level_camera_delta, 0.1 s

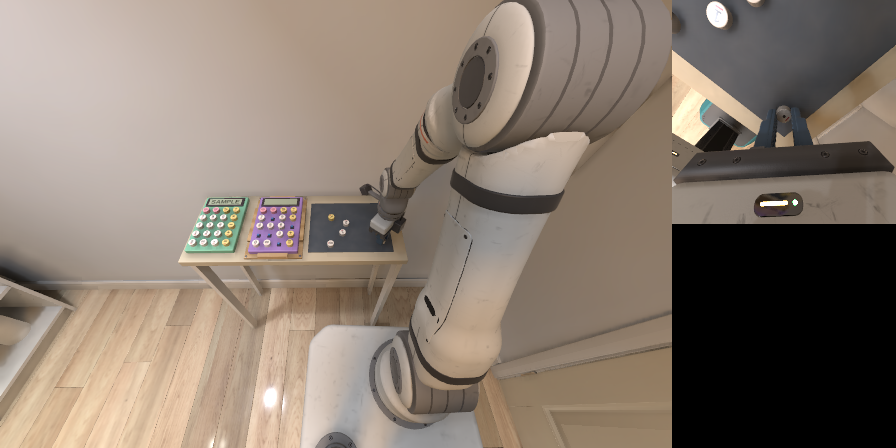R 141 601 415, 0 100 1, 65 0 76, 18. Camera 628, 0 79 61, 100 0 0

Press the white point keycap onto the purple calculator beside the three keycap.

R487477498500508500490
